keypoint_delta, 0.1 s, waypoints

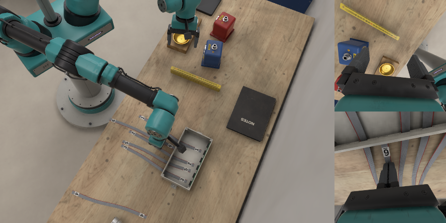R -28 1125 348, 0 100 1, -45 0 -89, 1. L 60 973 714, -5 95 -31, -99 -1 12, 94. Camera 1144, 0 92 39, 100 0 0

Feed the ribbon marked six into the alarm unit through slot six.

R500500499502499505498499496 L500499500500500500500500502
